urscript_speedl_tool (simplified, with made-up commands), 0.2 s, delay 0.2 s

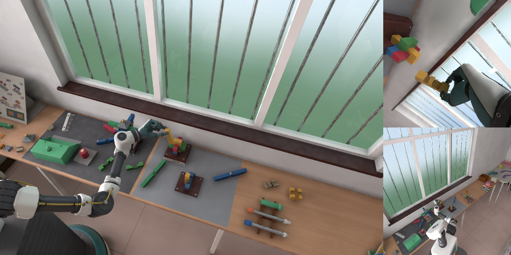R -94 972 779, 100 -1 -7, 7 14 99, 9, tips 16 30 124, 16 63 125, 6 45 63, -10 43 56, -22 42 51. Base. Camera 1228, 3 77 64, 100 -4 0

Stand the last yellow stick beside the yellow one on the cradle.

speedl(in_tool([0.096, -0.126, 0.174, 0.26, -0.18, -0.28]), a=5)
rq_move(255)
set_thumb([0.000, 0.000, 0.000])
set_index([0.000, 0.000, 0.000])
set_middle([0.000, 0.000, 0.000])
set_ring([0.000, 0.000, 0.000])
set_little([0.000, 0.000, 0.000])
set_base([0.000, 0.000, 0.00])
